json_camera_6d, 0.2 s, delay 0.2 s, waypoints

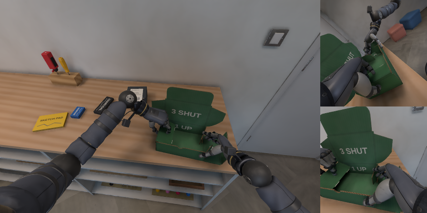R 190 169 624, -62 29 73, 35 -73 59, 86, tips 15 -2 126, 27 105 124, 4 93 126, -13 95 121, -28 95 107. L 13 117 663, 23 72 66, -96 4 29, 22, tips 15 -19 124, 15 -68 124, 6 -43 70, -9 -40 62, -21 -40 56. Base. Camera 622, 0 -71 -70
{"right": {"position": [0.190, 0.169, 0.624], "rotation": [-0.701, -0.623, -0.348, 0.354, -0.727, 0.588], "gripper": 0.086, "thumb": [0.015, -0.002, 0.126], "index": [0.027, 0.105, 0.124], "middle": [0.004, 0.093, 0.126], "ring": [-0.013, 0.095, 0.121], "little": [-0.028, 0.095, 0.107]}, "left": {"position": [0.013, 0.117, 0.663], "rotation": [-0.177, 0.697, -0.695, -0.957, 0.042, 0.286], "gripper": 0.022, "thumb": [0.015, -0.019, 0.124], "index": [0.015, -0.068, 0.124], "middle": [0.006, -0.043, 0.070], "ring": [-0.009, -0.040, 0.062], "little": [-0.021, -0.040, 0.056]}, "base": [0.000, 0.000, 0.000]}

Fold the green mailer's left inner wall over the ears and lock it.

{"right": {"position": [0.191, 0.175, 0.632], "rotation": [-0.698, -0.638, -0.326, 0.356, -0.704, 0.614], "gripper": 0.071, "thumb": [0.015, 0.007, 0.127], "index": [0.021, 0.097, 0.127], "middle": [0.004, 0.094, 0.126], "ring": [-0.013, 0.095, 0.121], "little": [-0.028, 0.095, 0.107]}, "left": {"position": [0.017, 0.124, 0.670], "rotation": [-0.205, 0.691, -0.694, -0.969, -0.044, 0.242], "gripper": 0.021, "thumb": [0.015, -0.021, 0.124], "index": [0.016, -0.072, 0.125], "middle": [0.006, -0.043, 0.067], "ring": [-0.010, -0.041, 0.060], "little": [-0.021, -0.041, 0.054]}, "base": [0.000, 0.000, -0.001]}
